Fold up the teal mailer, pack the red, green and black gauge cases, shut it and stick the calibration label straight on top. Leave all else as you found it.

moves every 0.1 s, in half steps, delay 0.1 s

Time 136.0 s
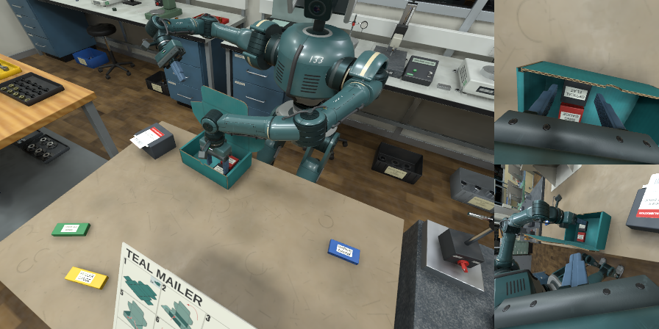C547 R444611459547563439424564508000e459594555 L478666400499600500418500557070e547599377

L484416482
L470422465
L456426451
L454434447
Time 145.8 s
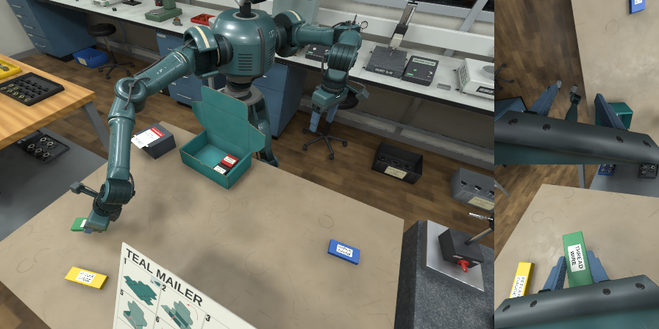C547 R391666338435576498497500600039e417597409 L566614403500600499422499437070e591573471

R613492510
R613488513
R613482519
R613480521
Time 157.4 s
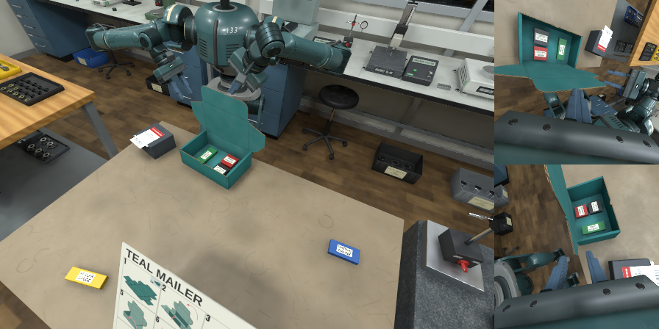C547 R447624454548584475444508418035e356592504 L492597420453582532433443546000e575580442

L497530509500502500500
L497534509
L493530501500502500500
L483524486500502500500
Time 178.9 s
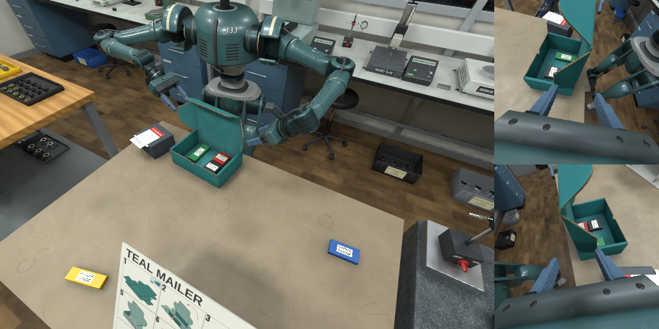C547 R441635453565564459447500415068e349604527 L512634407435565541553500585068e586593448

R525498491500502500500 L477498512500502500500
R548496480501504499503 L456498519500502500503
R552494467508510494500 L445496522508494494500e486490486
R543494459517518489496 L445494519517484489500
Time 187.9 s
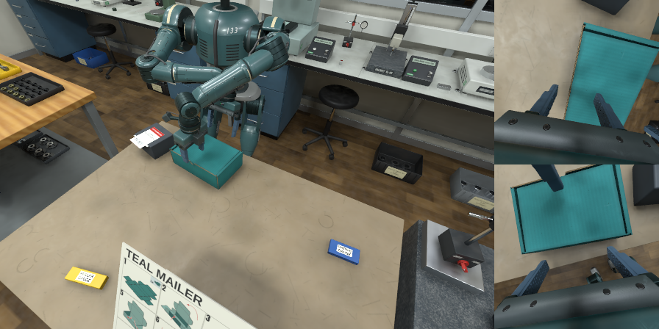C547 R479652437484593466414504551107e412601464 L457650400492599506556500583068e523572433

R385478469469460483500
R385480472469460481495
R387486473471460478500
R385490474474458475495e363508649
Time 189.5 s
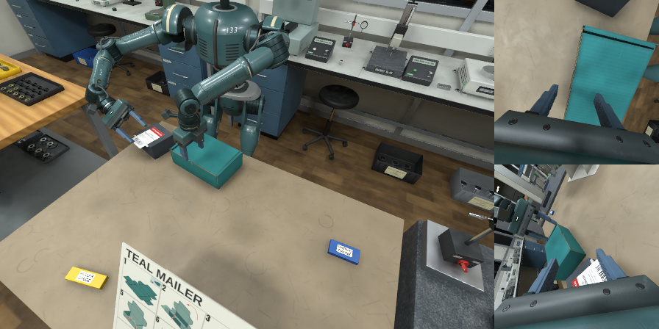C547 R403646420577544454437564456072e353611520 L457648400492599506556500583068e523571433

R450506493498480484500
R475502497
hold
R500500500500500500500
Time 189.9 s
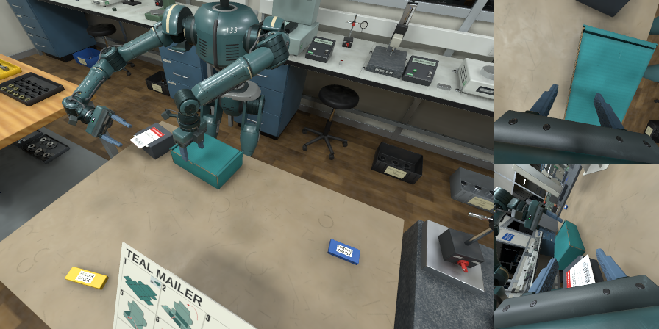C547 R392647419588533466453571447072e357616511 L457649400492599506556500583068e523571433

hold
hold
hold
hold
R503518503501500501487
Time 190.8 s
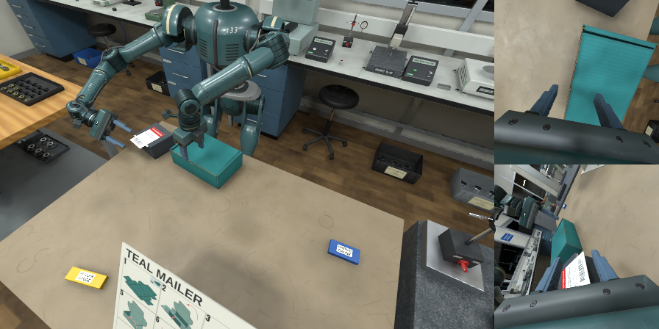C547 R393653420588533465453571447051e358618512 L457648400492599506556500583068e523571433

R516532518500500500477
R514518517
R511504514500500500485
R510494510
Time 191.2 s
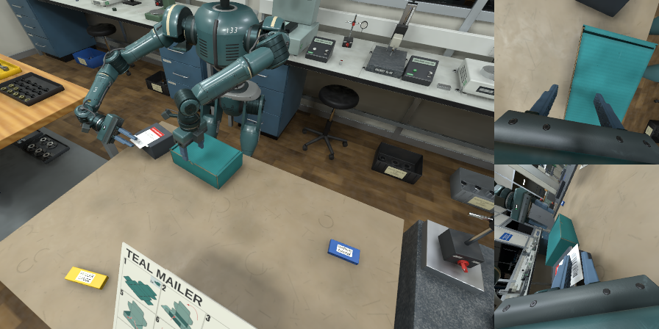C547 R396659423588533465453571447019e358621514 L457648400492599506556500583068e523571433

R509486511501500501489
R511484514
R513490515
hold
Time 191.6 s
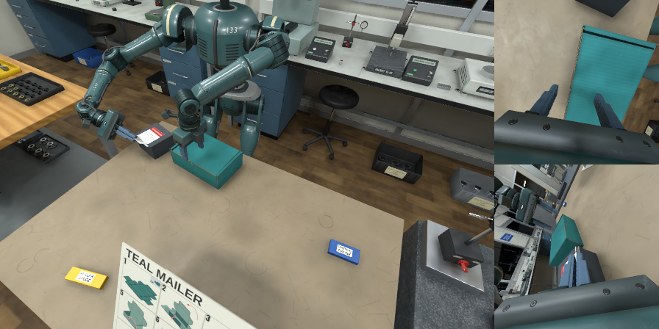C547 R398654425588532465453571447001e356619517 L457648400492599506556500583068e523571433

R507504507
R510488510
R513468513
R517452517
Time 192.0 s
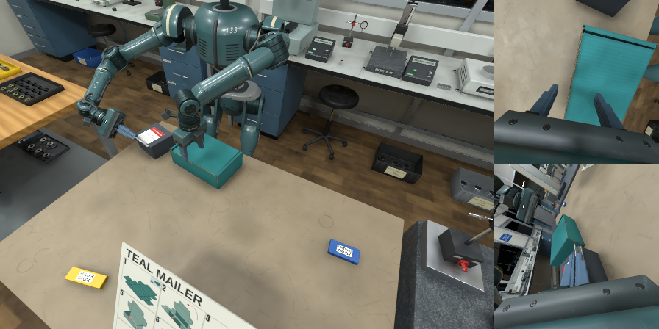C547 R398653425587533464451570448000e355618519 L457649400492599506556500583068e523571433

R510440513
R509436511
R510430510e487468513
R504422504e489466509
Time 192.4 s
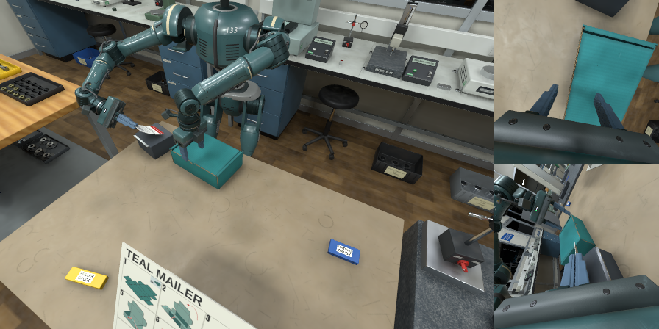C547 R401642428587534465452571448000e352613523 L457648400492599506556500583068e523571433

R499418499e493472501
R499446499e496480499
hold
hold
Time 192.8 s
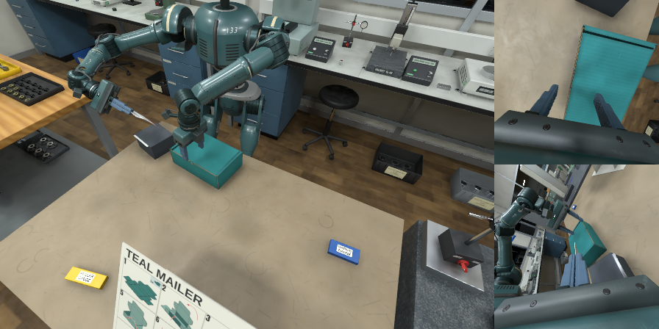C547 R401627429587534465452570448000e351607524 L457648400492599506556500583068e523571433

hold
hold
R500500500
R525504491501498499500 L511498503501498504487
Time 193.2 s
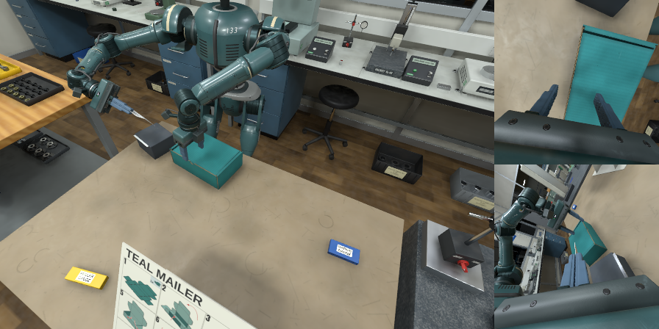C547 R401627429587534465452571448000e351607524 L457648400492599506556500583068e523571433

R573510477504496496500 L534496511504498507500
R610514468506494494500 L552496515507500510479
R618514465507492493500 L558496518509500511500
R617512463507492493500 L557494519509500511481
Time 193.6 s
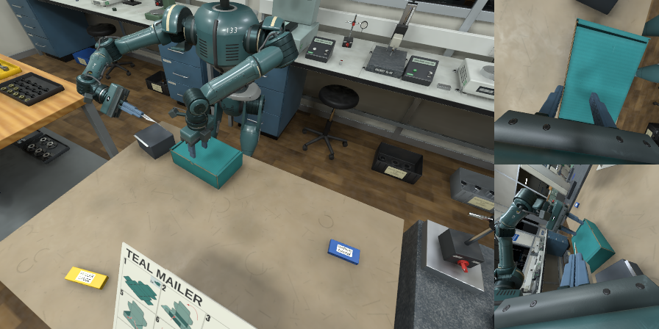C547 R414628425589532469455573448000e353610517 L464648402487599508556500583046e532570432

R617514463507492493500 L557492519509500511500
R616514465507494496500 L555494518507500510482
R616514465507494496500e550510426 L557494519507500510500
R616512465507494496500 L555494518509500511482
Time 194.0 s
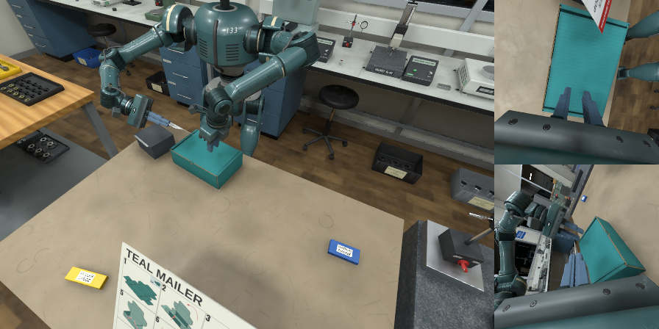C547 R440631417592530476462578450000e362615501 L476646406479597514556500583018e549570434

R611514466508494494500 L554494516509500511500e564504518
R587512474506494494500 L543496514507500507500
R541506487 L521498507
R510502496 L506500503
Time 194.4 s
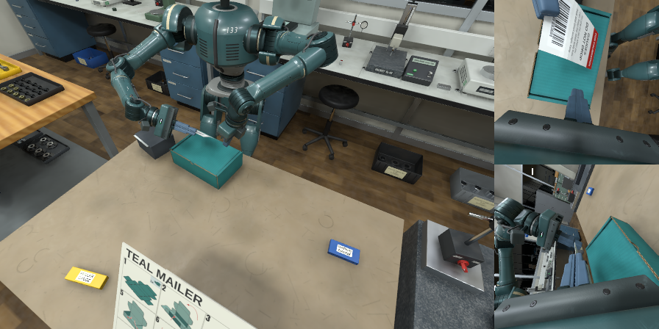C547 R463634410595527483468582452000e375617487 L487645409472594518556501583000e562571437

hold
hold
hold
R497524500500502500500 L497504503500502500500
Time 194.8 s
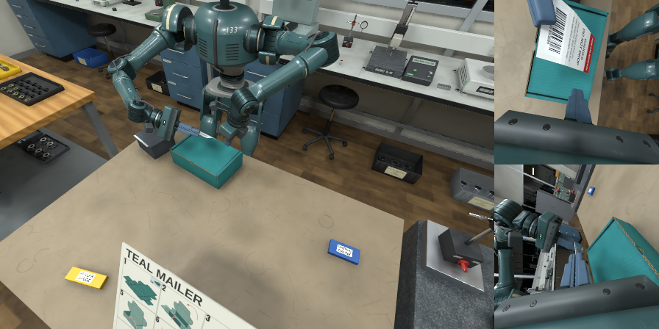C547 R464634410595527482468582452000e376617486 L488645410472594519556500583000e563571437

R497548500 L494506506
R497554497500502500500 L492508509500502500500
R497546494 L487512510
R494538492 L473520519
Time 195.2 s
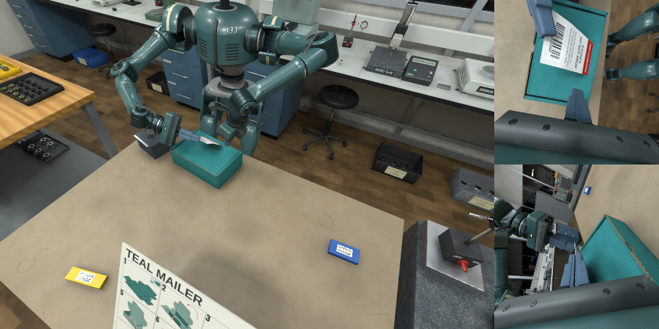C547 R464642409595527481468582453000e377621487 L487646411472594519557500582000e562571437

R493532490 L459526527
R493528490 L454526533
R493526490 L454526533
R493526490 L455524532e465500490
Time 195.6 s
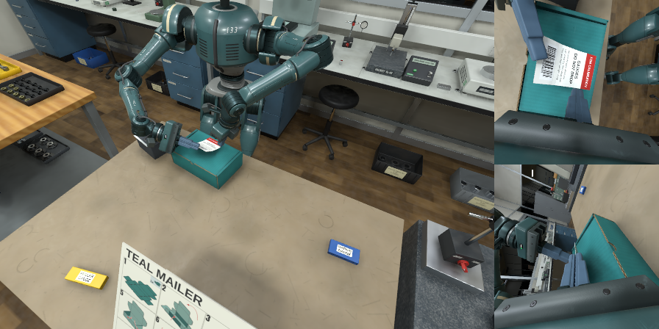C547 R463649408595527481468582453000e380625486 L479651416473594519557500582000e557572435

R494524492 L459522530e466500492
R497514494 L472520520e476506493
R497504497 L487520510e487506496
L494518503
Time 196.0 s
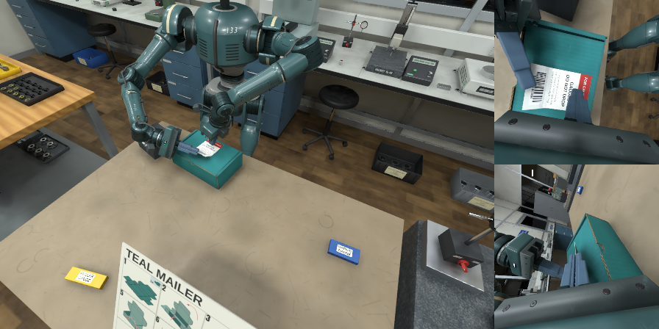C547 R462653406595527481468582453000e382627486 L471656422473594519557500582000e550573433

L496518501
L496518501
L496518501501502501500
hold
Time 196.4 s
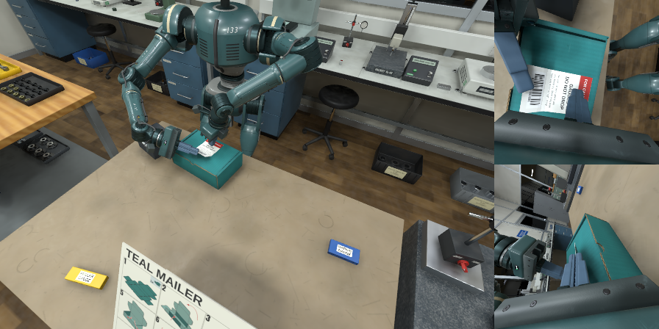C547 R462654406595527481467582452000e382627486 L470657422472594519557500582000e549573433

hold
R499502499501500501510
R499502499501500501508
hold
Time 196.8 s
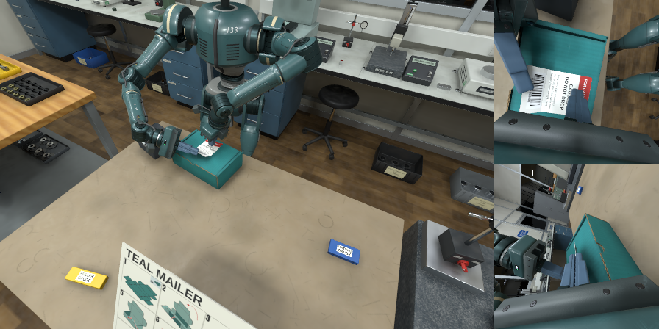C547 R462654406594527481467582452002e382627486 L470657422472594519557500582000e549574433

hold
R499502499501500499506
L496516501
hold
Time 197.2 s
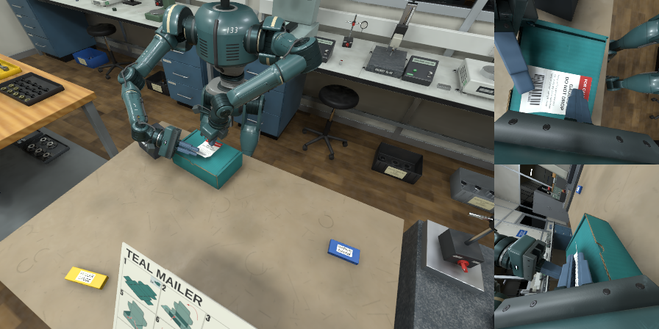C547 R462654406594527481467582453008e382626485 L470657422472594519557500582000e549574433

hold
R496500496
R487496482
R477490466500502500505
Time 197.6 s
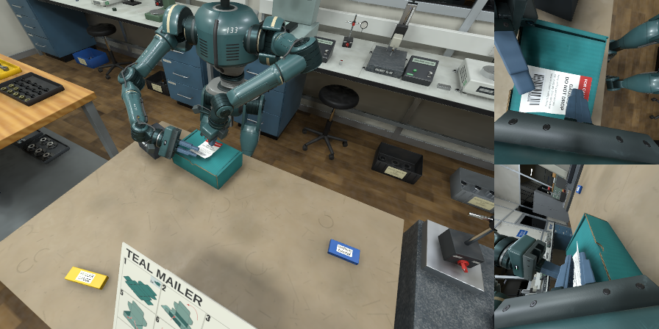C547 R461654406594527482467582453012e382626485 L470657422472594519557500582000e549574433

R471482458
R470474459500500500513 L496514501
R462470476
R455472498500500500518 L496512501
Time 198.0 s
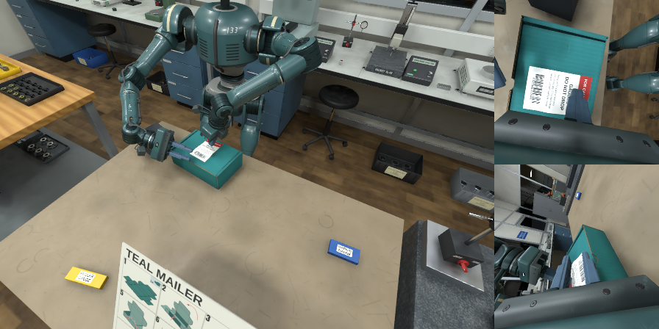C547 R456650398594527481467582453026e385623481 L470657422473594519557500582000e549574433

R445474516 L496496501
R445476527500500500520 L493482496
R444476532 L478480471
R445474533499500499521 L466494449
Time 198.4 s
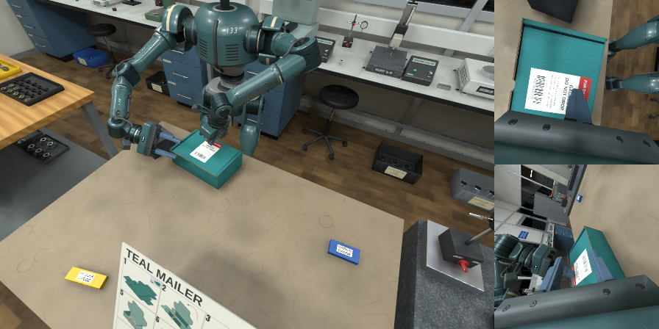C547 R445644401594528481467582453053e378620485 L469656422472594520558500582000e549573433

R445476533 L471518461
R445478533501500499520 L489534486
R447476535 L499524499
R451476530 L501512501
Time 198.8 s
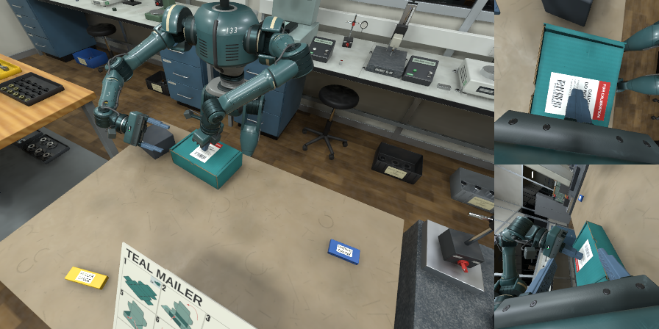C547 R433639408594527480467582453083e369618493 L464657415472594520557499582000e543577431

R468488516 L501496501
R487496504500498500500 L499482496
L478480471e476496499
L464494451e452510495
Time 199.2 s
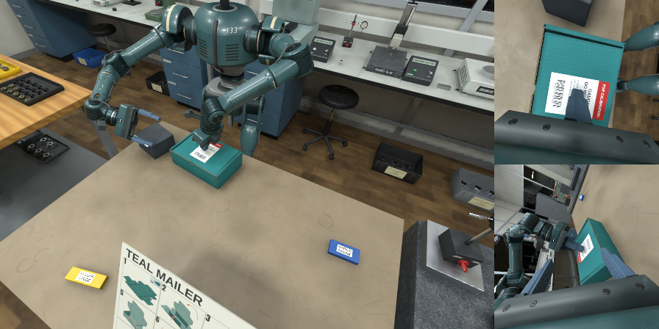C547 R426636412594527481467582453088e365616498 L464656415472594520557500582000e543577431

L471518461
L490534485
L500526497
hold
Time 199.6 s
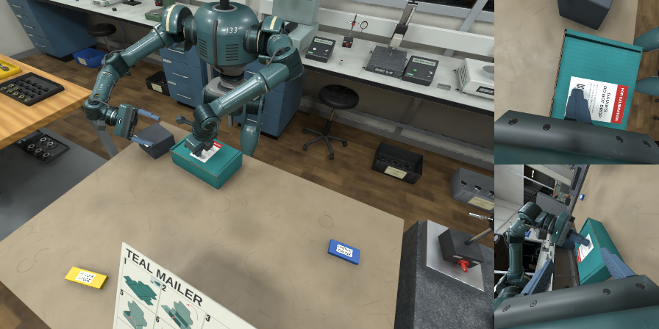C547 R426636412594527481467582453088e365616498 L459658407472594520558499582000e535580430

hold
hold
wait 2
R500502497
R500502494
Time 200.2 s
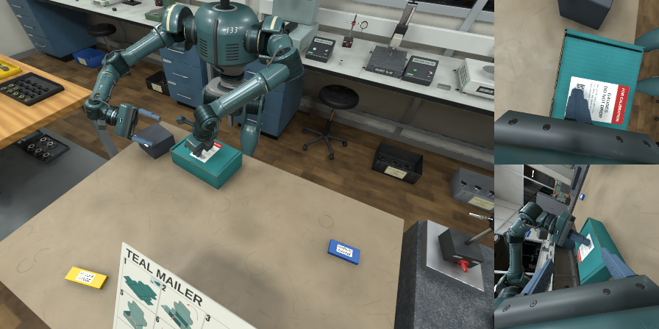C547 R426635412594527481467582453088e365616498 L459658407472594520557500582000e535580430

hold
hold
hold
L503478500
L507444499499500499511
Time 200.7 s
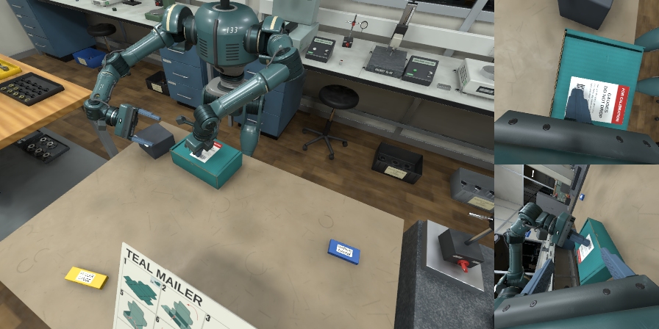C547 R426635412594527481467582453088e365616497 L459658407472594520557500582000e535580430

L518426493
L537436491500498500523
L549454487
L556460482501500499522
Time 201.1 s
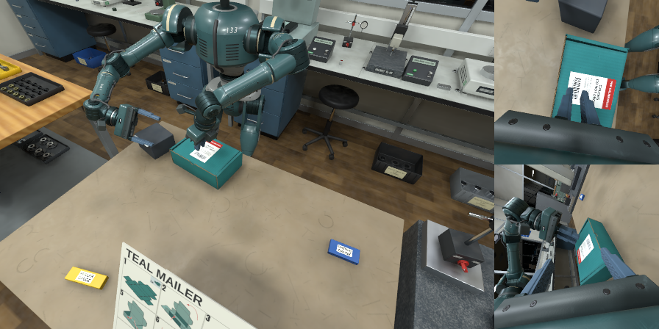C547 R426635412594527481467582453088e365616497 L463645406472594519557500582020e541574431

L561464481e544480512
L562462482500500500522e545480514
L562464482e544484515
L561464481500500500522
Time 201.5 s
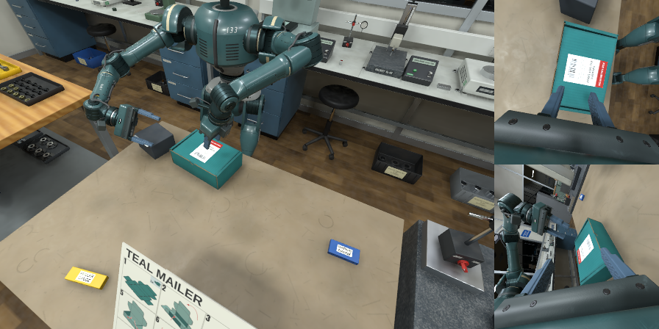C547 R426636412594527481467582453088e365616497 L476637403472594519557500582051e551570434

L561464481
L561464481501500499522
L561464481
L558468484
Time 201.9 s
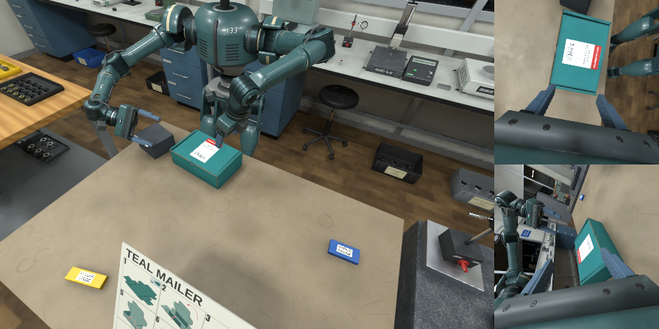C547 R426636412594527481467582453088e365616497 L489629398472594519557500582082e560568437

L535480490
L513492496
hold
hold
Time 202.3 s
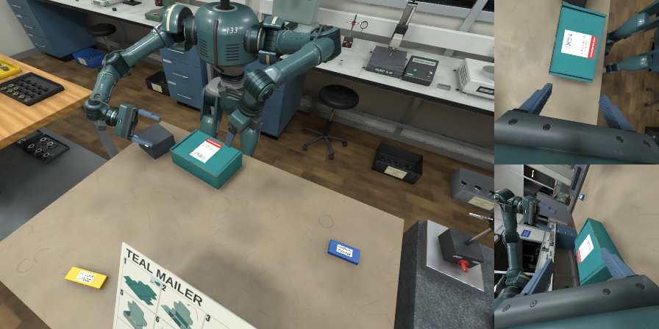C547 R426636412594527481467582453088e365616497 L497624396472594519557500582089e564567439

hold
hold
hold
hold
